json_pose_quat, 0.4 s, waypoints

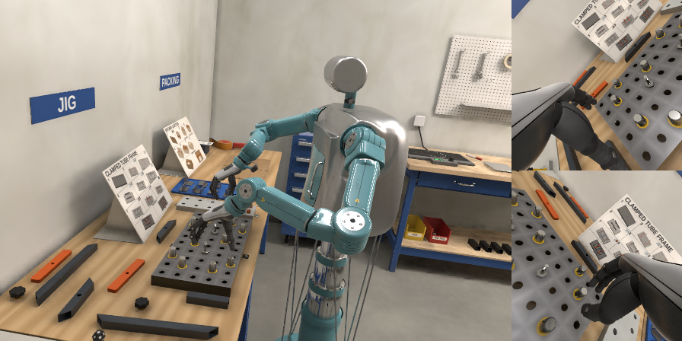R 447 -110 153, 0 0 -100, 100 9 0, 30, tips 15 24 124, 24 70 125, 7 70 125. L 462 300 168, 0 0 -100, -94 34 0, 96, tips 15 12 123, 21 -106 124, 4 -106 125. Base. Camera 442 1331 733, -8 -95 -30, -99 5 10
{"right": {"position": [0.447, -0.110, 0.153], "rotation": [0.001, 0.676, 0.737, -0.002], "gripper": 0.030, "thumb": [0.015, 0.024, 0.124], "index": [0.024, 0.070, 0.125], "middle": [0.007, 0.070, 0.125]}, "left": {"position": [0.462, 0.300, 0.168], "rotation": [0.001, -0.575, 0.818, -0.001], "gripper": 0.096, "thumb": [0.015, 0.012, 0.123], "index": [0.021, -0.106, 0.124], "middle": [0.004, -0.106, 0.125]}, "base": [0.000, 0.000, 0.000]}

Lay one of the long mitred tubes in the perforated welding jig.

{"right": {"position": [0.447, -0.109, 0.153], "rotation": [0.001, 0.676, 0.737, -0.003]}, "base": [0.010, 0.011, -0.022]}
